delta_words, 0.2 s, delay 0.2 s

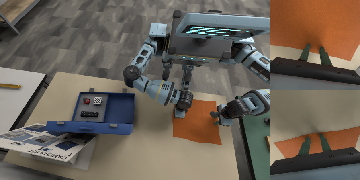R 237 808 276, 0 100 -1, 17 1 99, 32. L 480 810 233, 0 100 0, 17 0 98, 32. Base. Camera 823, -3 87 49, 100 3 0

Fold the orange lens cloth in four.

R right 1 down 6 near 1 L down 3 tipaway 0 B500500500
